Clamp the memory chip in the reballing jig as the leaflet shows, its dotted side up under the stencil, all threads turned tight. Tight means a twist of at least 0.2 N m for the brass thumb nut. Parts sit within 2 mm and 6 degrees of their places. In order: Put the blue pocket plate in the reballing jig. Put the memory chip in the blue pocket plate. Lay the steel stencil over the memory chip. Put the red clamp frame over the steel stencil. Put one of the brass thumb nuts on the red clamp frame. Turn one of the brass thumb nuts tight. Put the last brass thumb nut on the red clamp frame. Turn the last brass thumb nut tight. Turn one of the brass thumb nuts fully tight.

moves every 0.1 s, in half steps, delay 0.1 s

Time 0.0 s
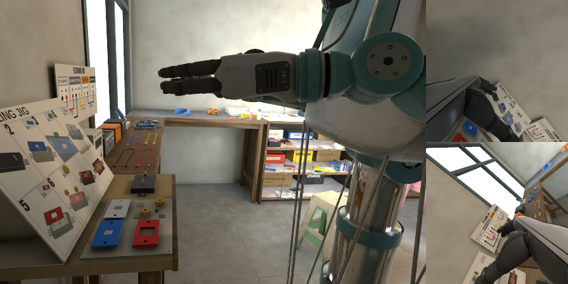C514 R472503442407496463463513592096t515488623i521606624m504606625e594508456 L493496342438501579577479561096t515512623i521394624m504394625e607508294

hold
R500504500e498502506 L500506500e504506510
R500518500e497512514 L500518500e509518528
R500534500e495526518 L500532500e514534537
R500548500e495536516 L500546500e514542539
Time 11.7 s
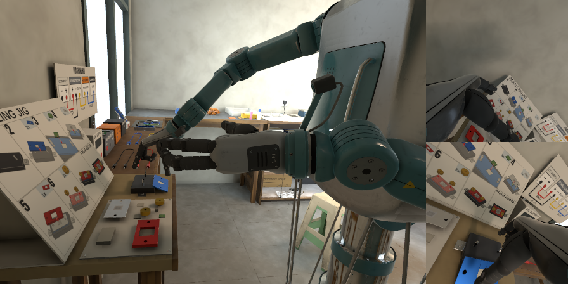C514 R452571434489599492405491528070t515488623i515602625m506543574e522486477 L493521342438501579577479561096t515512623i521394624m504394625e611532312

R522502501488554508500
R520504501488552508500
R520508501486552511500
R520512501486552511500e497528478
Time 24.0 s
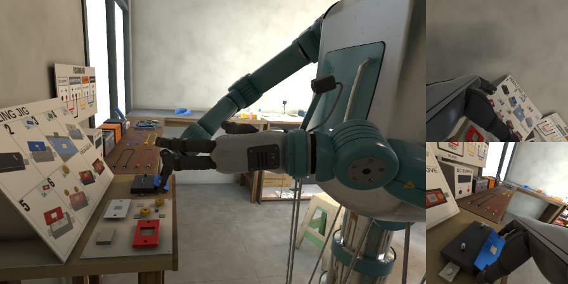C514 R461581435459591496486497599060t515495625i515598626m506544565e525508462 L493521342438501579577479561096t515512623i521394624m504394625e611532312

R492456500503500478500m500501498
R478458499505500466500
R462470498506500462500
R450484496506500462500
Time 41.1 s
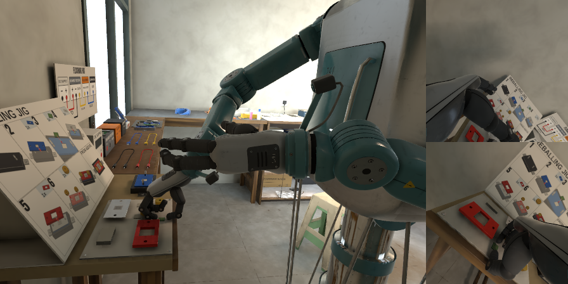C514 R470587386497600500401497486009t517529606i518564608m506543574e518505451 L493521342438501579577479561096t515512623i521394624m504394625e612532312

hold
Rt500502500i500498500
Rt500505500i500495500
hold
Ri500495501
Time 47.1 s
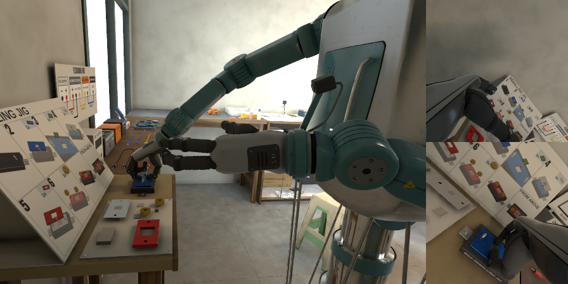C514 R446582435498600500401498488003t517533607i518558608m506544564e521492471 L493521342438501579577479561096t515512623i521394624m504394625e612531312

hold
hold
R500500498
R500500498500502500500
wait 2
R502500500
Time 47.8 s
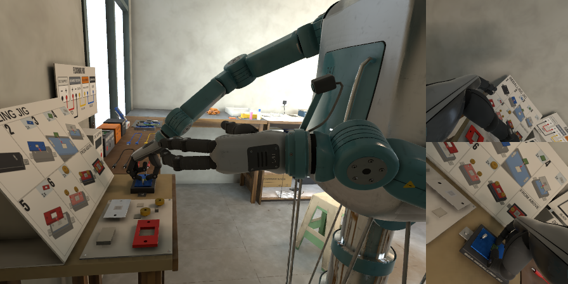C514 R446582434498600500401498489003t517533607i518558608m506544564e521492471 L493521342438501579577479561096t515512623i521394624m504394625e612531312

hold
hold
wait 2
Rt500502499i500498499
Rt499500500i500499500
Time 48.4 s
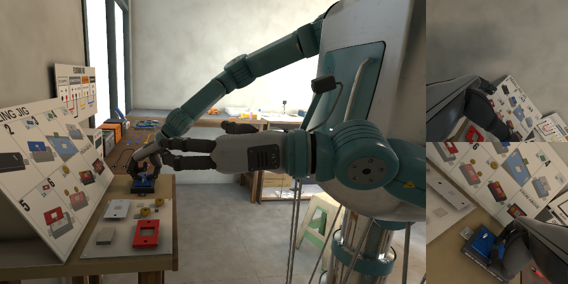C514 R447582434498600500401498489003t517533607i518558608m506544564e521492471 L493521342438501579577479561096t515512623i521394624m504394625e612531312

Rt500499500i500501500
Rt500498500i500502500
Rt501497501i500503500
Rt500498500i499504500m500499504
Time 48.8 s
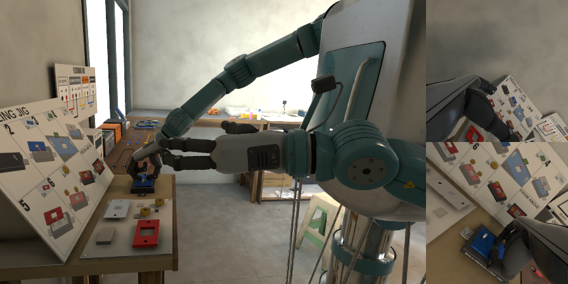C514 R446582434498600500401498489005t517532607i518559608m506544564e521492471 L493521342438501579577479561096t515512623i521394624m504394625e612531312

hold
Ri500502500
Rm500500503
Rt500501500m500500504
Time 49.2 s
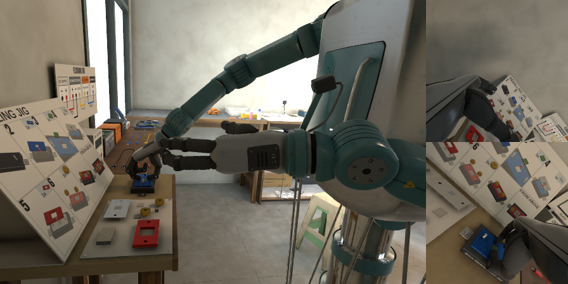C514 R446582434498600500401498489008t517530607i518563608m506543568e521492471 L493521342438501579577479561096t515512623i521394624m504394625e612531312

hold
hold
R500484500t500494501i499505500m500500501
R500466498500498500500t499489500i498511499m500500502
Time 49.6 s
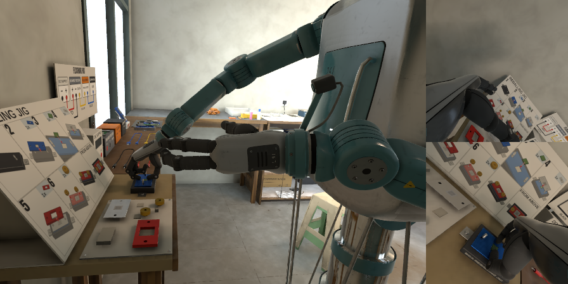C514 R446582434498600500401498489007t517531607i518563608m506543572e521492471 L493521342438501579577479561096t515512623i521394624m504394625e612531312

R497448482t498484501i497515501
R496444460500498500500t498488502i498512502
R491466426e475488473
R486498402500498500500e464508443
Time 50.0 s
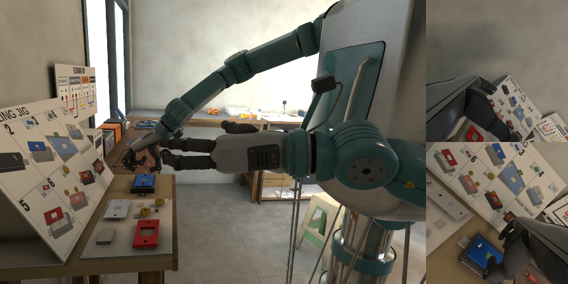C514 R446573430498600500401498488029t515516608i516577609m506543574e520488473 L493521342438501579577479561096t515512623i521394624m504394625e612531312

R484516393500498500500t500499500e463522425
R484516393500498500500m500500501e469526419
R486516394e475524415
R488518402500498502500e479522417
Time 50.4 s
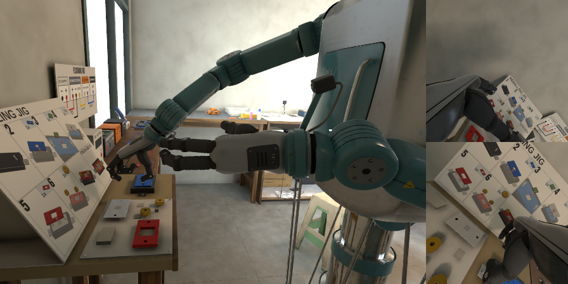C514 R443574409498600500401498487032t515514609i515580610m506543574e513491459 L492521342438501579577479561096t515512623i521394624m504394625e611532312

R491520426500498502500e487520430
R494520454
R497514478
hold
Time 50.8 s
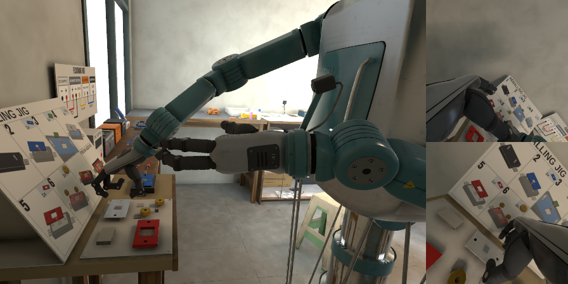C514 R441578393498600500401497486032t515514609i515580610m506543575e510496443 L492521342438501579577479561096t515512623i521394624m504394625e612531312

hold
hold
hold
R500510500
R500520500
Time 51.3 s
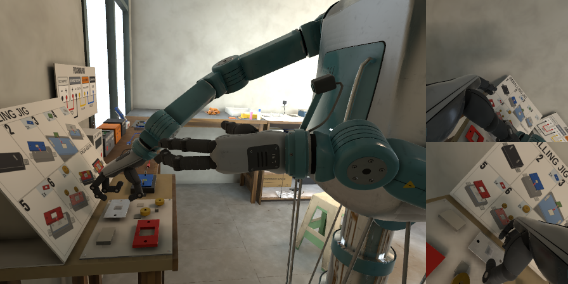C514 R441578392497600500401497486032t515514609i515580610m506543575e510496443 L493521342438501579577479561096t515512623i521394624m504394625e612531312

R500526500
R500524500
R500516500
R500510500
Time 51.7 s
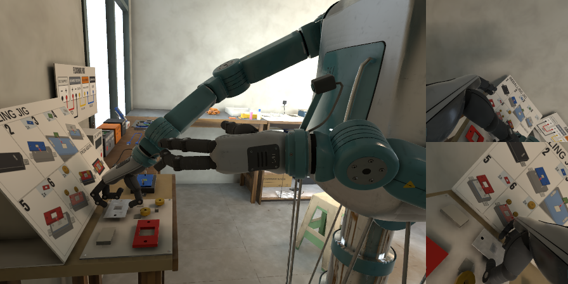C514 R441583392497600500401497486032t515514609i515580610m506543575e511498441 L493521342438501579577479561096t515512623i521394624m504394625e612531312

hold
hold
hold
R498504500t501505498i501495498
hold
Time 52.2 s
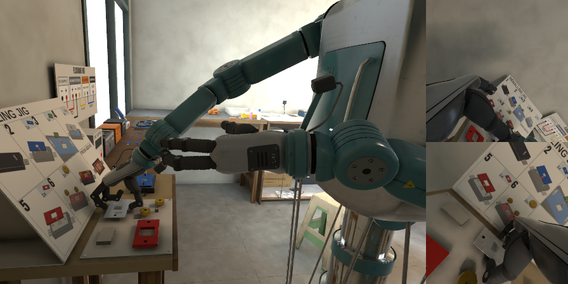C514 R441584392497600500401497486032t515514609i515580610m506543575e511499440 L493521342438501579577479561096t515512623i521394624m504394625e612531312

R500504500i501496498
Rt500499500i500501500
Rt500502500i500499500m500500498
Rm500500497
Rt500504499i500497499m500500497
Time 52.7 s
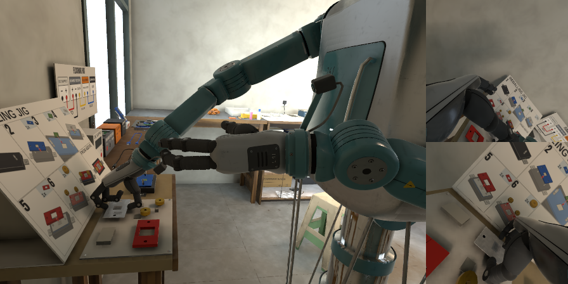C514 R441585392497600499401497486028t516517607i516577608m506543574e512500440 L493521342438501579577479561096t515512623i521394624m504394625e612531312

R500498500t501505498i501495498m500500497
R500486500m500500497
R500470504m500500497
R503454526i500496499
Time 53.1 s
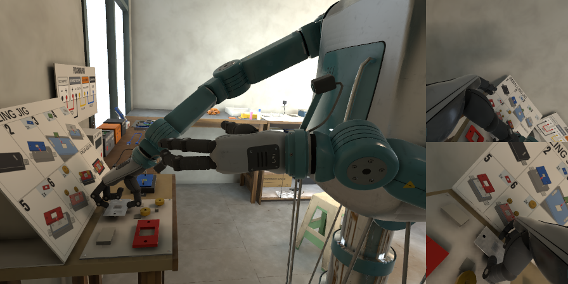C514 R441583392497600500401497486026t516519606i516576607m506543570e511499440 L492521342438501579577479561096t515512623i521394624m504394625e612532312

R508448552
R511464576500498498500e507466580
R514486592500498498500e515472577
R514498598
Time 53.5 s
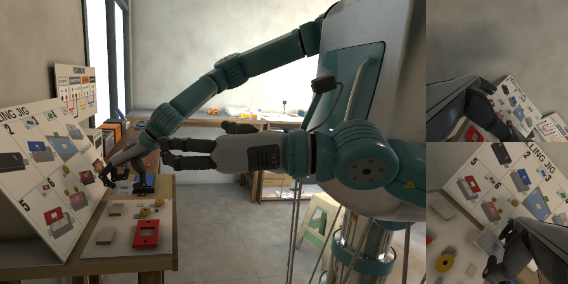C514 R443575404497600500401497485026t517519606i516576607m506543568e512493453 L493521342438501579577479560096t515512623i521394624m504394625e612532312

R514498600
R514498598
R514500594
R511508574e522488537
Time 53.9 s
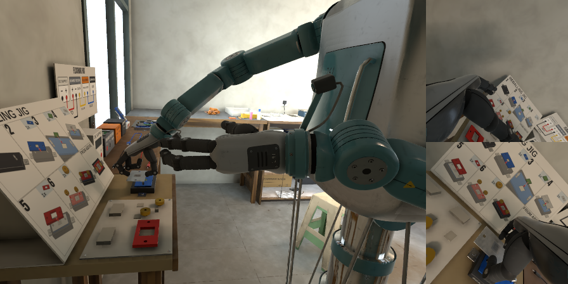C514 R445574425497600500401497485026t517519606i516576607m506543568e517490468 L493521342438501579577479561096t515512623i521394624m504394625e611532312

R508516550e513494519
R503512524
hold
hold
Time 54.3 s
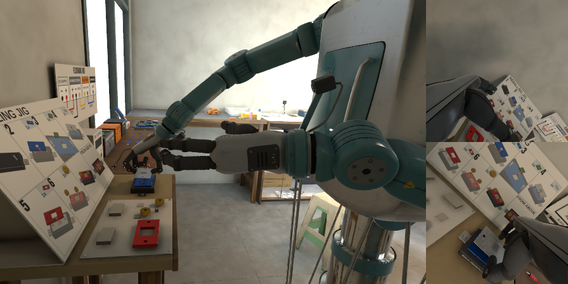C514 R447576434498600500401498485026t517519606i516576607m506543568e521488474 L492521342438501579577479561096t515512623i521394624m504394625e611532312

R500500500
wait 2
R500504500504496500500
R500506502506496502500t499503499m500501499
R500508502504496502500
R502508500
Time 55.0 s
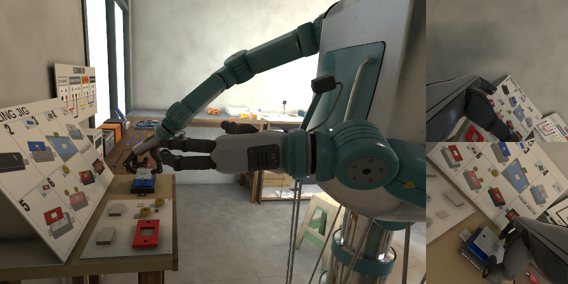C514 R447577434497600502402497483026t516519606i516576607m506544568e520489473 L493521342438501579577479561096t515512623i521394624m504394625e612532312

R500508500
R500508500
R500510500
R500512500
